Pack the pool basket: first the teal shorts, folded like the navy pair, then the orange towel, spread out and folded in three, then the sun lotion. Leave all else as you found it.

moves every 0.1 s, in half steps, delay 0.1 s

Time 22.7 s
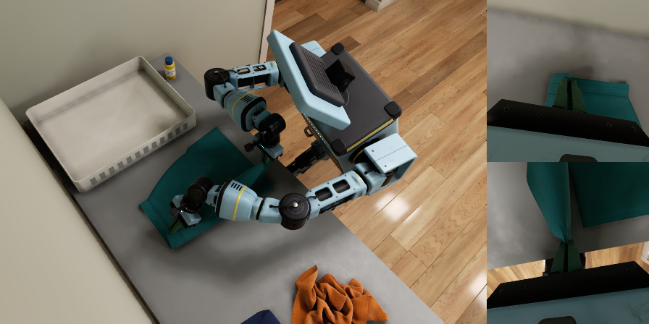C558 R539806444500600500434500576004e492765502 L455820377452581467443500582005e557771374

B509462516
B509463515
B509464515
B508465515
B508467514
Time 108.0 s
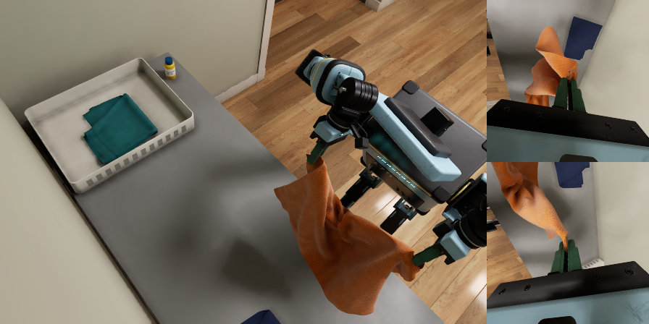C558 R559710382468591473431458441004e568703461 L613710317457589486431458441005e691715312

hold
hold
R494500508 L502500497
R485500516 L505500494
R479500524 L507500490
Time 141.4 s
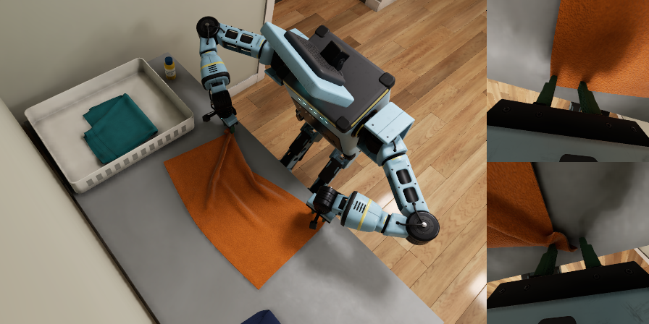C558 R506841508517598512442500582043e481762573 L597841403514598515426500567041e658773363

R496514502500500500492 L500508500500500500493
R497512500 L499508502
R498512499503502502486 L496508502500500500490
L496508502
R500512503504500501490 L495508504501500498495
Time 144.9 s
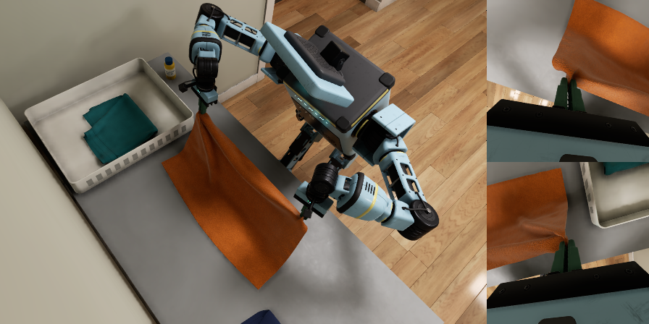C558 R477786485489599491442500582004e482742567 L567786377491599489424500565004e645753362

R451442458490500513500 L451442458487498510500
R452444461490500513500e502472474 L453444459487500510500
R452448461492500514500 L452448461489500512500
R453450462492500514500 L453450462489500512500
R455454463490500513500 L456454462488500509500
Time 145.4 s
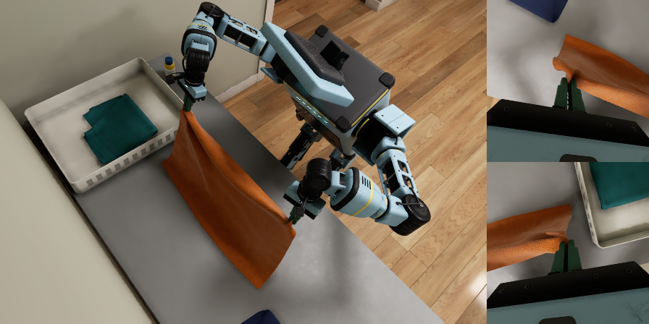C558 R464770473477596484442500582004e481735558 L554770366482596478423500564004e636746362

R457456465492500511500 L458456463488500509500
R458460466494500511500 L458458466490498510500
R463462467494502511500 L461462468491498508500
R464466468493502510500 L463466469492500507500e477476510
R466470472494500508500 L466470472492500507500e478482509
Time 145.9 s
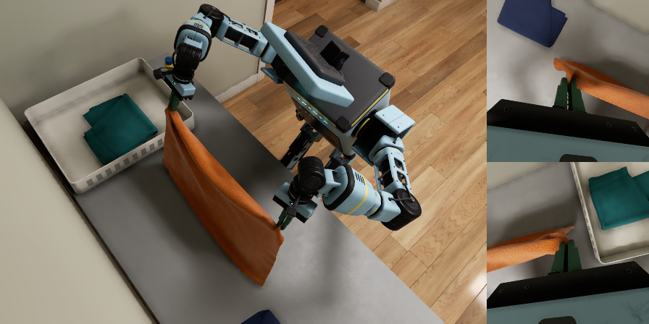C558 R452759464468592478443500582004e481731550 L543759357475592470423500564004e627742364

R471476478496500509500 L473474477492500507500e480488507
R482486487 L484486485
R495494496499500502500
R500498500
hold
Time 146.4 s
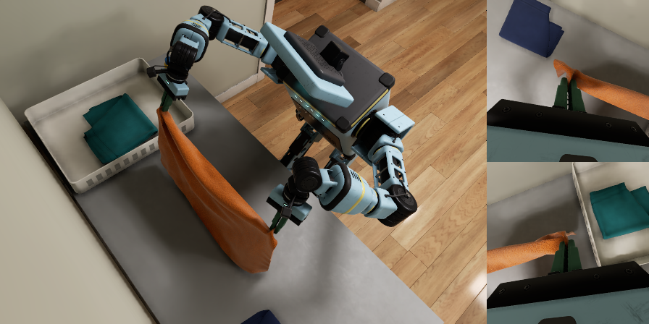C558 R447755460464590475442500582004e482730545 L538755352472590466424500564004e623738366

hold
hold
hold
hold
hold
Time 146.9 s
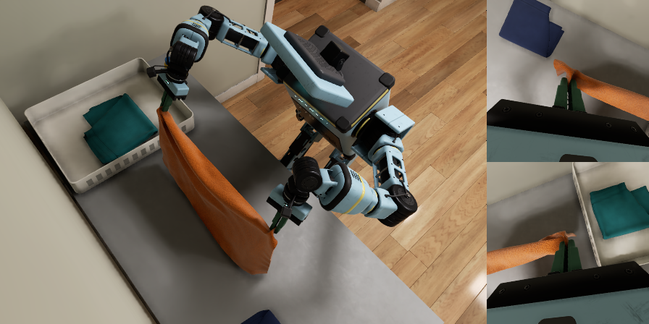C558 R447755460464590475442500582004e482730545 L538755352472590466424500564004e623738366

hold
hold
hold
hold
hold
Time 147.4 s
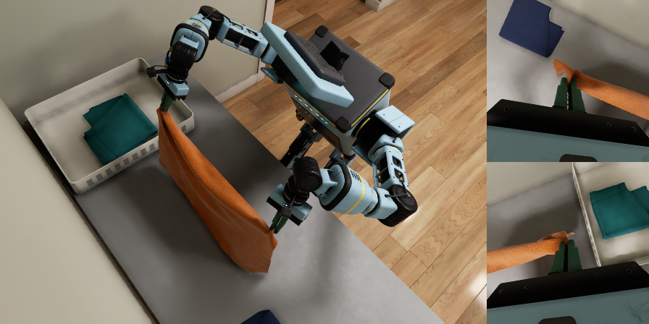C558 R447755460464590475442500582004e482730545 L538755352472590466424500564004e623739366

hold
hold
hold
hold
hold
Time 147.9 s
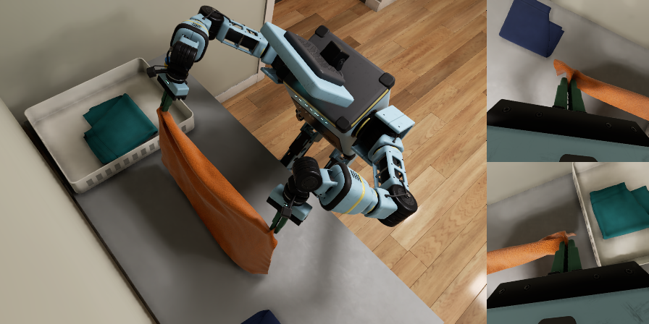C558 R447755460464590475442500582004e482730545 L538755352472590466424500564004e623739366

hold
hold
hold
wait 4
R495482496e507486498 L495482496499498502500
R489466494499500502500 L492466491
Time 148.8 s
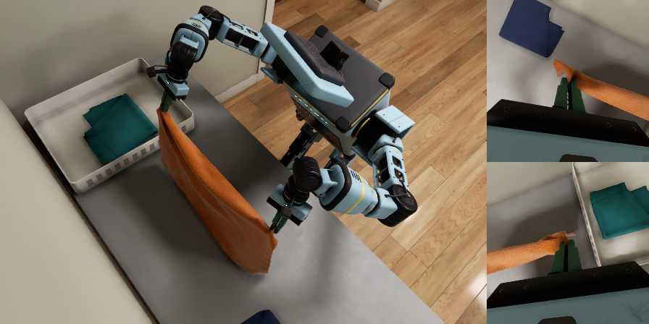C558 R447755460464590475442500582004e482730545 L538755352472590466424500564004e623739366

R484456491498500503500 L489456484498500503500
R480456487499500504500 L484454481
R474454485499500504500 L480454477496500502500
R469458481496500505500 L478458473495498504500
R466466479496500505500 L473466469495498504500
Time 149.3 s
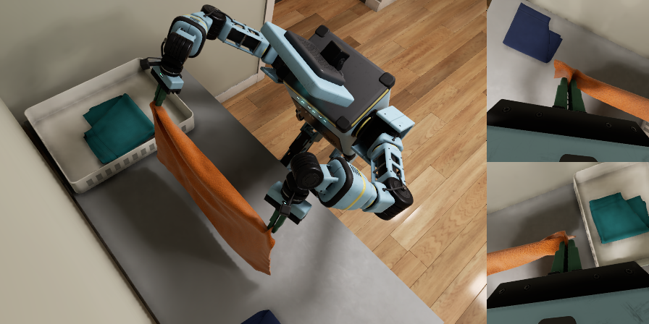C558 R443745457463589474442500582004e484725539 L535745349471589465423500564004e618733369

R464476475498500506500 L470476467495500504500
R461484473497500508500 L467486465494500505500
R457490470496500509500 L465490463492500507500
R457494470495500506500 L464492465492500507500
R459496471495502506500e509498462 L465494466494500505500
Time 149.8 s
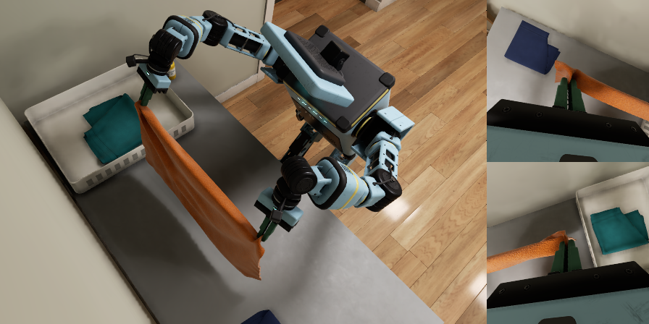C558 R432738450458586470442500581004e485724529 L526738339467586460423500564004e609730374

R464496475495502506500 L469496469495498504500
R470496480498500506500 L473498472496498505500
R481500488499500504500 L485500484
hold
R499498502
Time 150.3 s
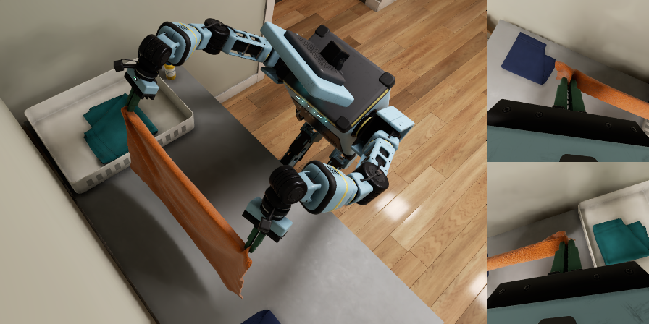C558 R424737443455583468442500582004e487724519 L518737332464583457423500564004e601729378

L502498501
hold
hold
hold
hold
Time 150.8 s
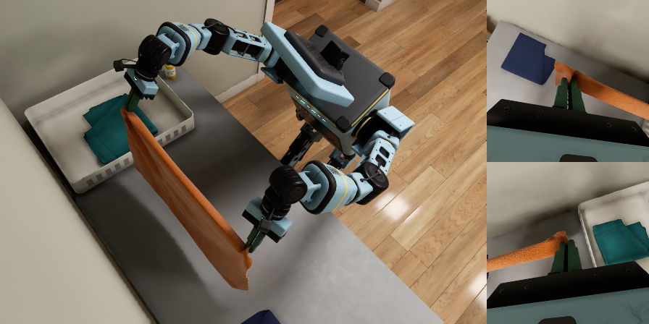C558 R423737443454583468442500582004e487724519 L518737332464583457423500564004e601729378

hold
hold
hold
hold
hold
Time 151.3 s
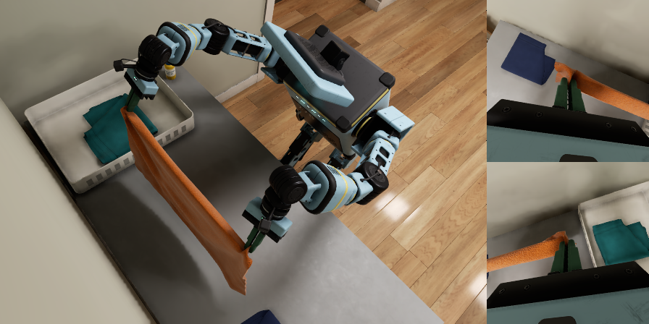C558 R424737443454583468442500582004e487724519 L518737332464583457423500564004e601729378

hold
hold
hold
hold
hold
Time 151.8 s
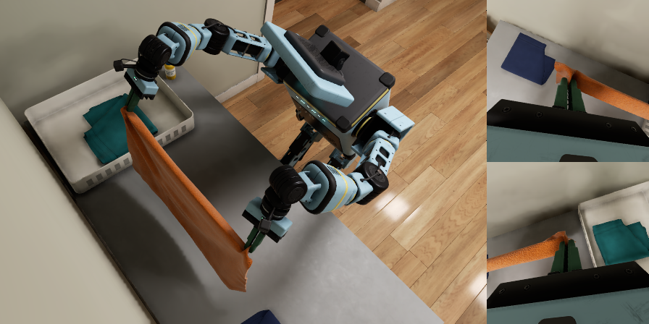C558 R424737443454583468442500582004e487724519 L518737332464583457423500564004e601729378

hold
hold
hold
hold
hold
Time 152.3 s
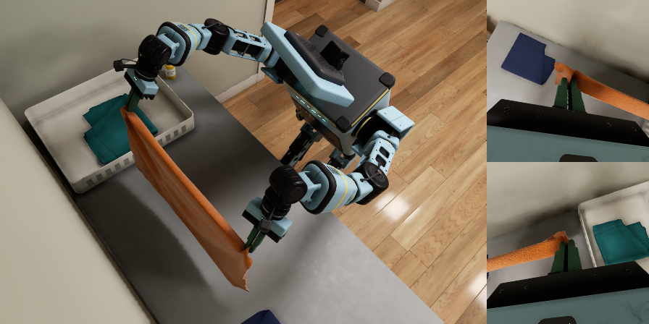C558 R424737443454583468442500582004e487724519 L518737332464583457423500564004e601729378

hold
hold
hold
hold
hold
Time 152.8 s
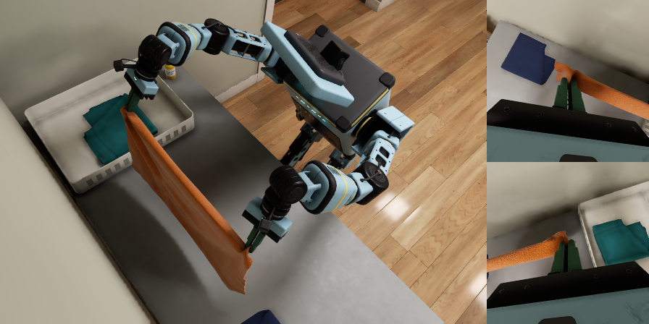C558 R424737443454583468442500582004e487724519 L518737332464583457423500564004e601729378

hold
hold
hold
hold
hold
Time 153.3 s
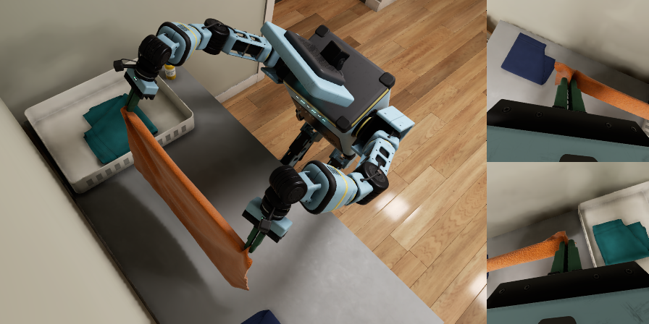C558 R424737443454583468442500582004e487724519 L518737332464583457423500564004e601729378

hold
hold
hold
hold
hold
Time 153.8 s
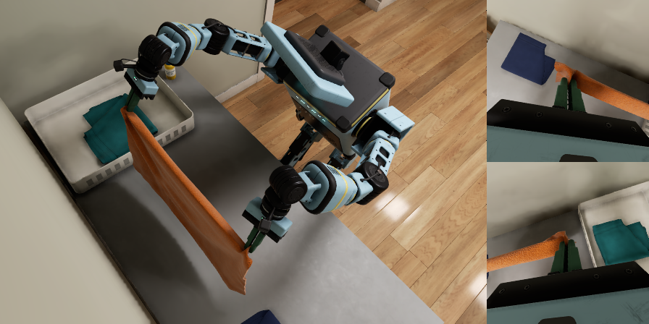C558 R424737443454583468442500582004e487724519 L518737332464583457423500564004e601729378

hold
hold
hold
hold
hold
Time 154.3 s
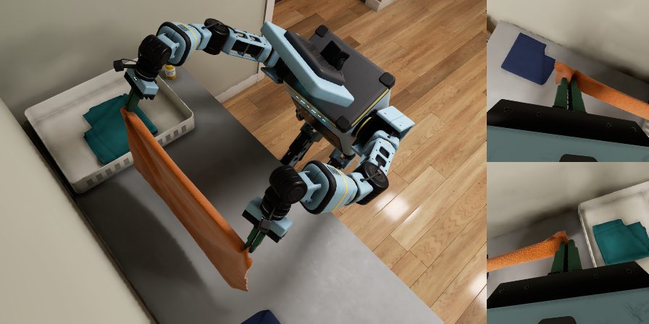C558 R424737443454583468442500582004e487724519 L518737332464583457423500564004e601729378

R502516501501500498500 L500516500501502498500
R503532502504500495500 L502532501504504495500
R503542502505500494500 L503542502505504494500
R505544504505500494500 L506544505506504495500
R508546506505500494500 L508546506506506495500
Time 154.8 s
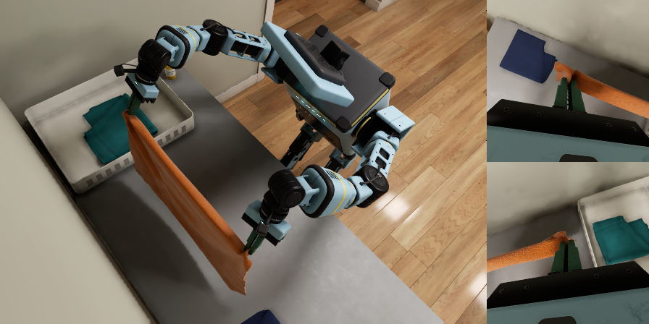C558 R424743444457585470442500582004e486726521 L518743332466585460425501566004e602731376

R511546508506500492500 L510546507506506495500
R512548511507500490500e491512508 L513548510508504493500
R513550512508500489500e492510507 L513550512512502491500
R516550515510500487500e493514510 L516550515513502490500
R521552518511500486500e492516511 L521550518511500488500
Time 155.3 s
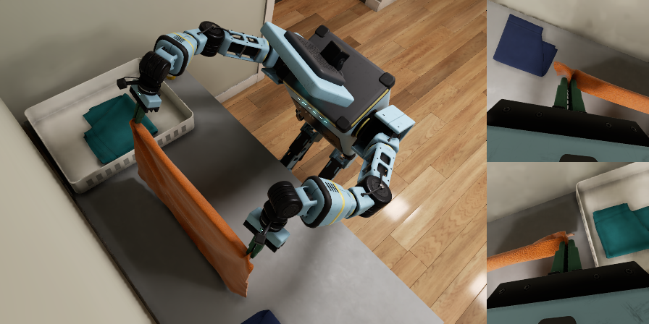C558 R427756446464590475442500582004e483731524 L521756334470590468428500569004e606738372

R526552522511500486500 L527552523512500487500
R531552526511500486500 L533554525515500486500
R535554529512500484500 L535554529515500486500
R539554535510502483500 L539554532514500485500
R542554534510500483500 L542554534514500485500
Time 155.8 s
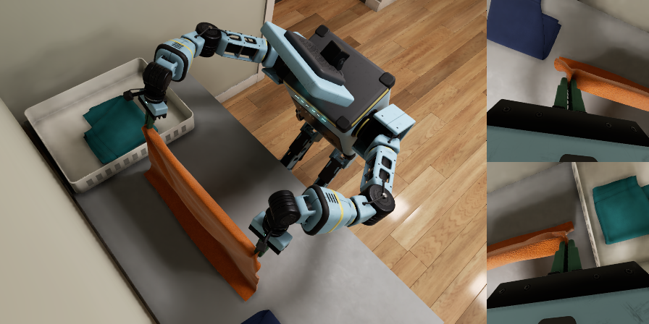C558 R435771452477596484442499582004e480736529 L529770341481596479428500569004e611744368

R544556538513500482500e492516527 L545554537515500486500
R544554538513500482500e493514525 L545554537516500485500
R544554538513500482500e493518525 L545554537516500485500
R545556537513500482500e495518526 L544556538516500485500
R544556538513500482500 L545556537516500485500
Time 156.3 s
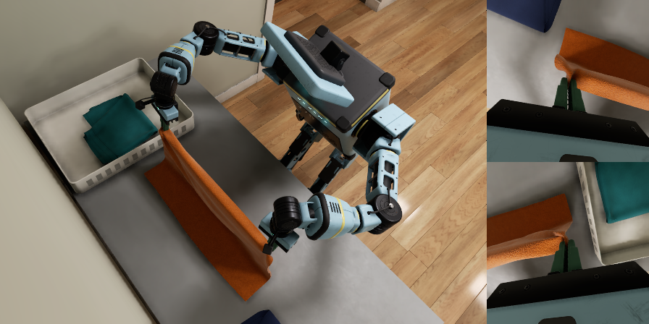C558 R446786462493600495442500582004e478741537 L541785351494600493428500569004e618752364

R544554538513500482500 L545554537516500485500
R545556537512500481500 L545556537516500485500
R545554537512500481500 L545554537516500485500
R545554539513500482500 L547554538515500484500
R545552539513500482500 L548552539514500485500
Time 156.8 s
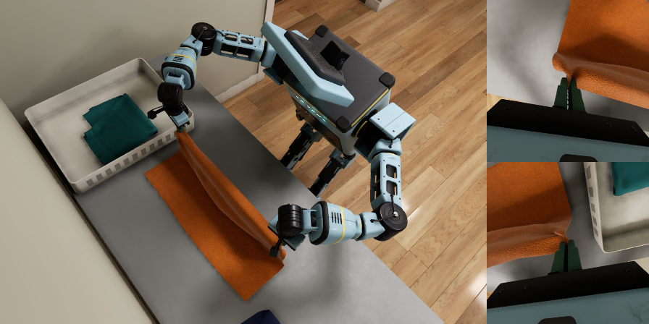C558 R459801473510599506442500582004e476747543 L553801361508599508428500569004e625759362

R547550541513500482500 L547550541515500486500
R547548541512502484500e500516520 L545548539516500485500e520518497
R548546539512500484500 L547546538516500485500
R547542538512500484500 L548542539514500488500
R545542539511500486500 L548540539511500488500
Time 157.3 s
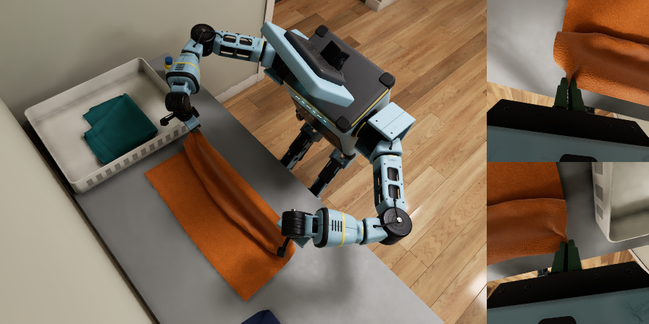C558 R472815484525595518442500582004e476753549 L566815372521595522428500569004e632766361

R545538539508500489500 L547538538510500490500
R544538538507500490500 L545538537509500492500
R544534538506500492500 L542536537508500493500
R542532537506500492500e503512525 L543534535508502493500
R543530535505500494500e505508524 L543530535508500493500e526510502
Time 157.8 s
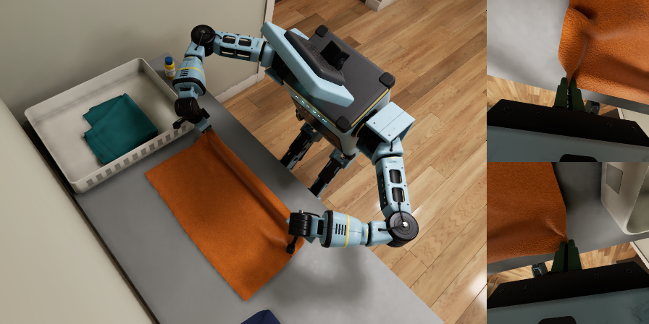C558 R484825494535590525442500582004e476759555 L578825383529591531428500569004e640772361

R542528534505500494500e505510524 L543526535505500494500e526504502
R540524533504500495500e506508525 L540522533504500495500e526502502
R539524535504500495500 L540524533505500496500
R534516531 L537518531
R535516529500500500500 L534518528499500502500
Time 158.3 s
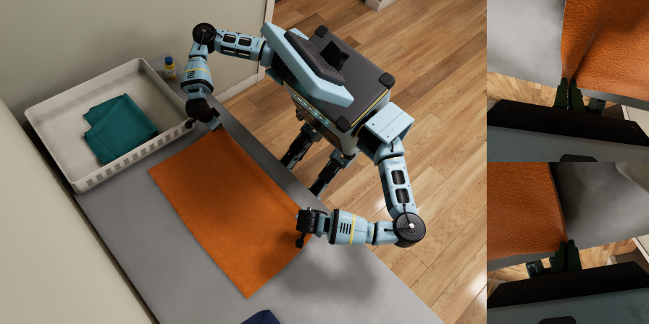C558 R496832504540587528442500582004e477762562 L590832392534587535428500569004e648774362

R534516528499500502500 L532514527
R531514526 L531512526499500502500
R527512523499500502500 L529512525499500502500
R526510522 L526510519
R515506514500500503500 L516506512
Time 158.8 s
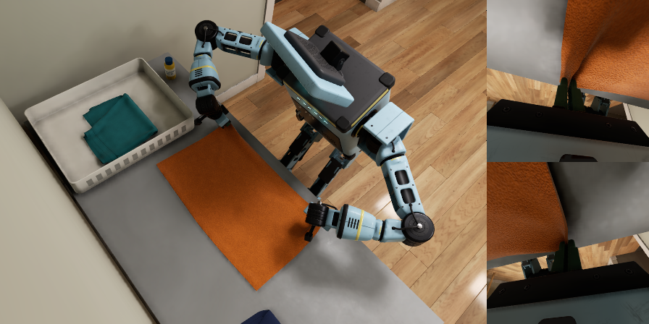C558 R504837511539588527442500582004e480764570 L599837400532588534428500569004e655775363

L506502505498500499500
R500500500500500500500
L498500499500502500500
hold
hold
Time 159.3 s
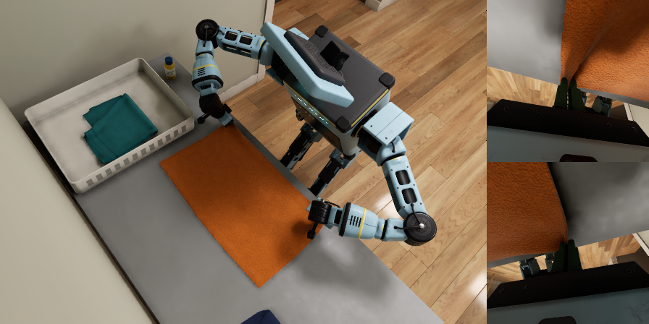C558 R506837513538588527442500582004e481765571 L601837401533588534428500569004e657775363

R495506504500500500512 L504506495500500500512
R491510508500500500532 L509510492500500500532
R489508514 L512508487
R487500518500500500521 L512500484500500500513
R486480512 L508480483
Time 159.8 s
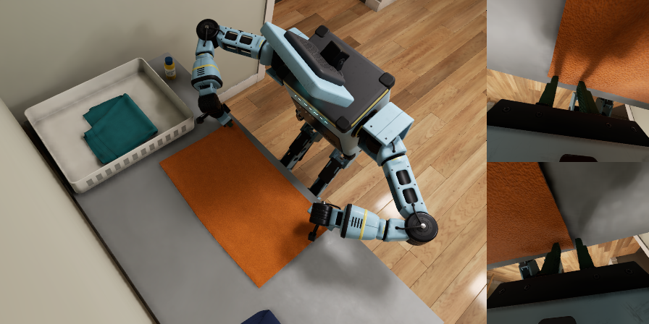C558 R505839515538588527442500582035e481765573 L602839399533588534428500569036e659775364

R486464502e504484508 L501462486
R492460494499500504500e502482501 L493460492498502503500
R497464488497498508500e500484500 L487464498495502504500
R498462483494498508500e500488497 L484462501494502505500
R498458479494498508500e498484496 L480456503494502508500
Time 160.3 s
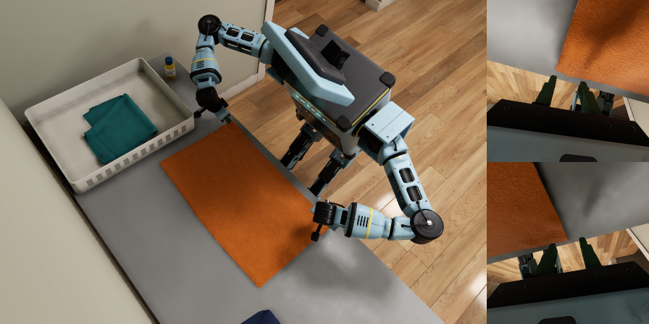C558 R502831515536590526442500581043e482762575 L602831396531590532428500570042e660772364

R498454473493498510500 L478452503494502508500
R500452467492498511500 L473450502491502508500
R501452463490498513500 L472452504491502508500
R501448458490498513500 L471450505491502508500
R502446454492498511500 L467452507492504507500e465478493
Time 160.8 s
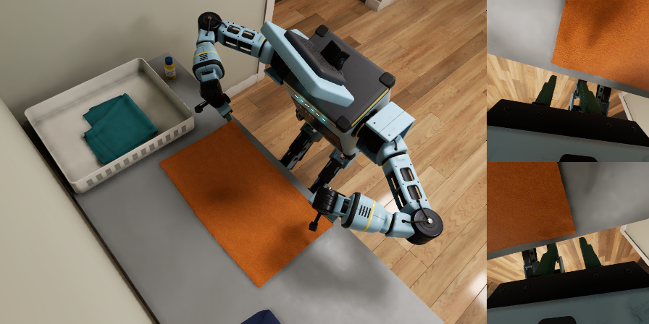C558 R502818507526595519440500580043e481757573 L595818397525594524430500571042e656768363

R504446448494496508500 L466454509494504508500e464476495
R506448442494496508500 L463456512495502506500
R507448438494498508500 L462456514495502506500
R509448432494498508500e491460438 L461458515495504506500
R512450428494498505500 L461460515495504506500
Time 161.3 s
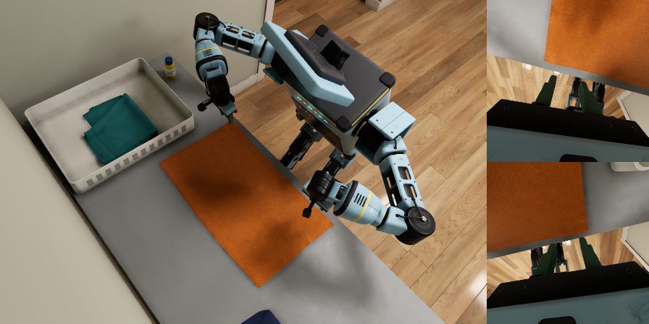C558 R503803492517598514438500579043e478749560 L586805400519597518432500573042e646762361

R513454427494498505500 L461464518496502505500
R514456425495498506500 L460466520495502506500
R514458425495498506500 L461470518495502506500e454476505
R514462425494498505500 L464474518496502505500e458474506
R514466428494498505500 L466478519496502505500e457482507
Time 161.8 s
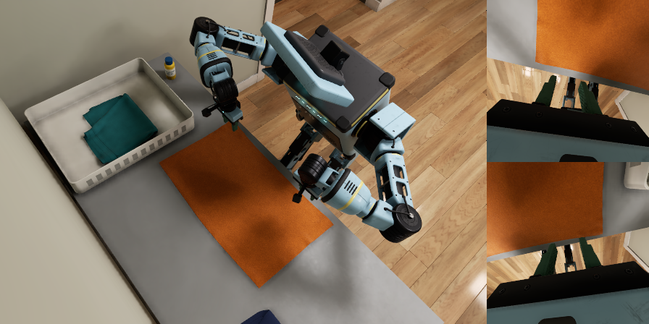C558 R507791472511599509437500577043e478739541 L575795405514598512434500575042e633757361

R514470432495498506500 L467480517496502505500e460490507
R513474440495498506500 L471484515498502503500e468488506
R511478448 L475488513498502503500
R506488469 L486494509
R502498491499500502500
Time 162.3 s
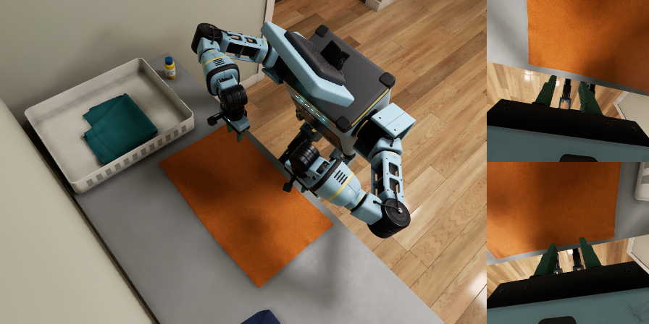C558 R510783454506600505435500576043e482733524 L567790409511599509435500576042e623753363

hold
hold
L500500500 B500500501
B500500509
B500500524
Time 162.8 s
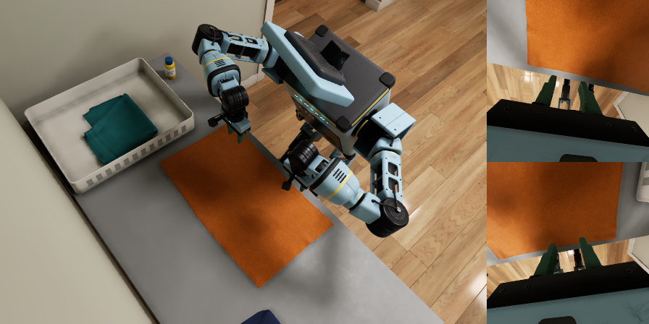C558 R511782453505600505435500576043e482733523 L566790410511599509435500576042e623753363

B500500541
B500500554
B500500562
B500500566
B500500565
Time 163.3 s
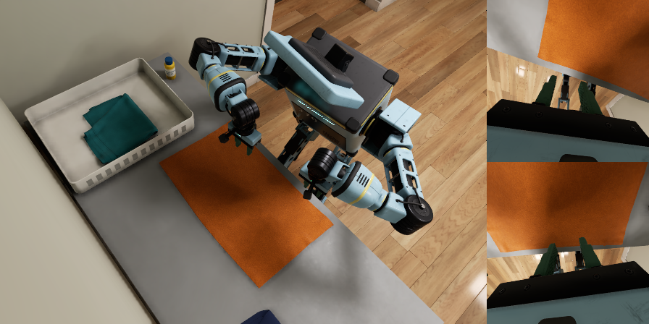C558 R520782438504600506424500565043e481733502 L582790404509599510424500565042e645753367

B500500560
B500500549
B500500534
B500500517
hold
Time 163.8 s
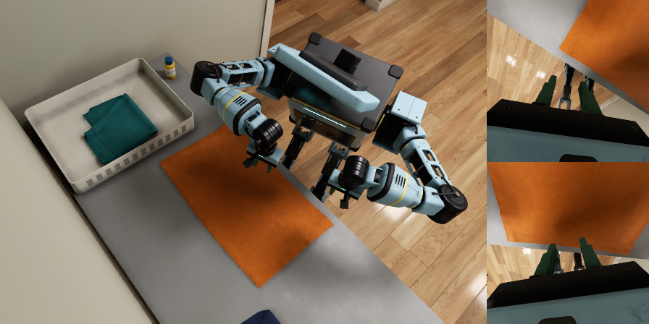C558 R535782420503600506412499548043e484733476 L603790400507599512412500548042e672753376

hold
hold
hold
R500502497 L500502500
R500512483496502502500 L500510500500502500500
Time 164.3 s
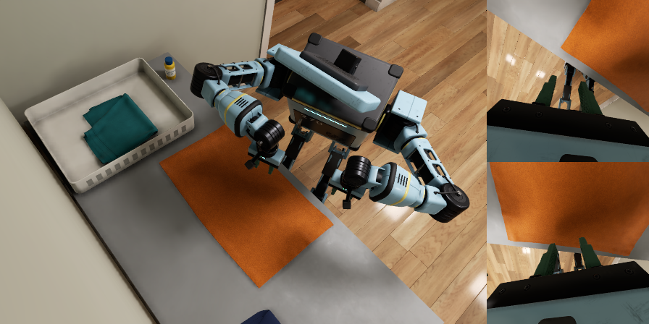C558 R536782420503600506412500548043e484733475 L603790400507599512412500548042e673753377

R501524466494502505500 L498520499500506500500
R499532454490502507500 L498528496499506502500
R500534447490504507500 L497532498499506502500
R499538442488506509500 L498532499499508502500
R500542437486504509500 L498536499500510500500
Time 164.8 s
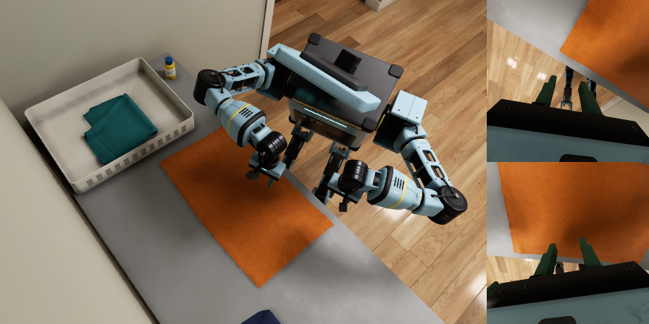C558 R536790409498600499413499550043e486735469 L603796399507599511415500552042e673756376

R500546434486504509500e523516467 L497538498500510500500
R499548429484506511500e527516465 L495542496499510502500
R498550426483506510500e532516461 L497544498497510500500
R500550424483504510500 L497544498497510500500
R499550422483504512500 L497544498499512502500
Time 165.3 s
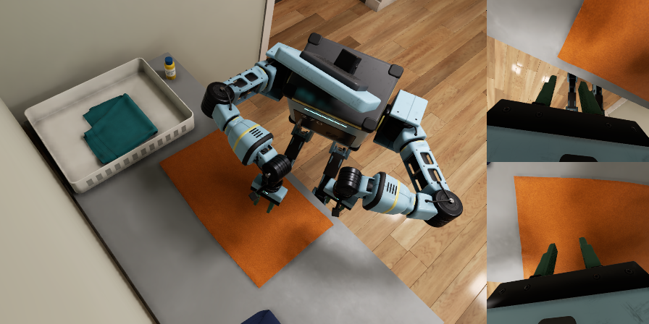C558 R536803390488598485416498554043e494740459 L602808399507599509420500560042e673762376

R499552422483506512500 L497546498499512502500
R499552422482506511500 L497546498499510502500
R500550424483506510500 L497544498499510502500
R500550427483506510500 L497544498499510502500e499516502
R500548427484506511500 L495542496499510502500e500510500
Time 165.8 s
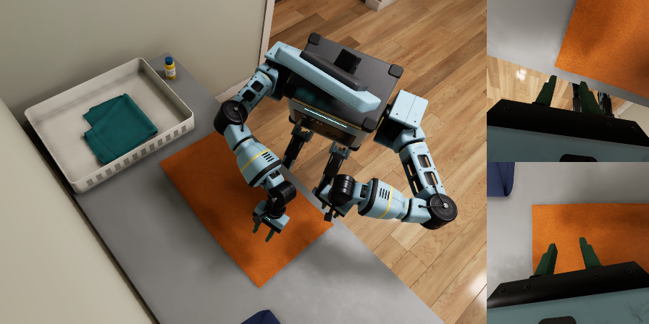C558 R536817369477593472419498559043e505749448 L601820398507599508427500568042e673769376

R499544432484504511500 L498540496499510502500e499516502
R498542436486504509500 L498538496499510502500
R499538442486504509500 L497534498499508502500
R500536447487504508500 L498532499500506500500
R499530452490504507500 L498526499500506500500
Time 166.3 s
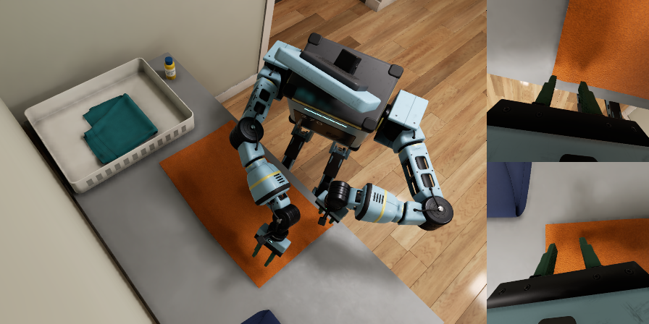C558 R536829351468586461422499563043e519760440 L600830397506600507433499574042e672773377

R499526459491504506500 L498522499499506502500
R501514476 L498514499
R500504493
hold
hold
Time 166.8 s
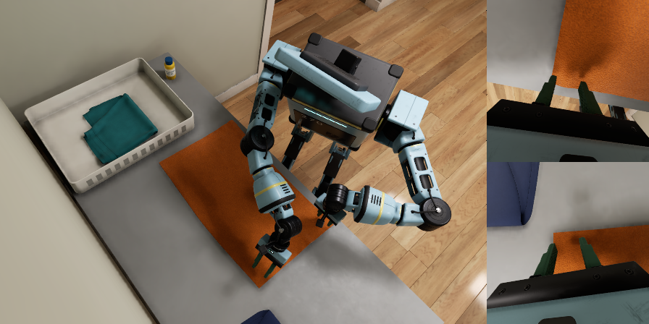C558 R536833344464583457423500564043e529767437 L600834397506600506435500576042e672776377

R498506499 L500506500
R498514496 L500512500
R498520493 L503516500
R499520492 L503520500
R499522492 L501520498
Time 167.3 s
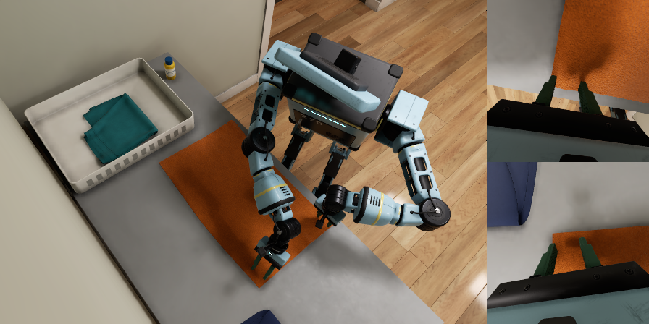C558 R535836343464583457423500564043e530770437 L600837397506600506435499576042e672777377

R499522492 L501520498
R499518492 L501518498
R499514494 L501514498
R498508496
R500506497500500500490 L500504500498500499490
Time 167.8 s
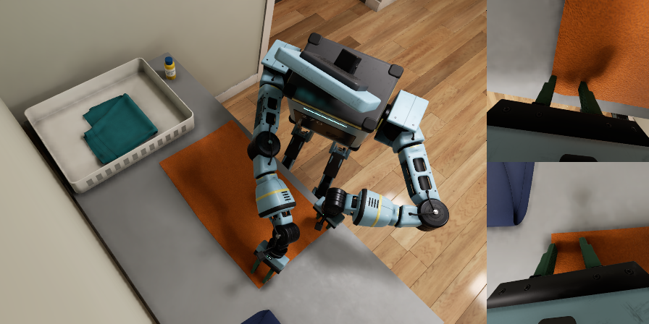C558 R535841341464583457423500564043e535774437 L600841397506600506435499576042e672779378

R497506500500500500490 L499504502500500497490
R498506503500500500492 L498504503501500498493
R495506504 L496504505
R495506504500500500492e492494501 L496504505500500500492
R494506505e489490502 L495504506
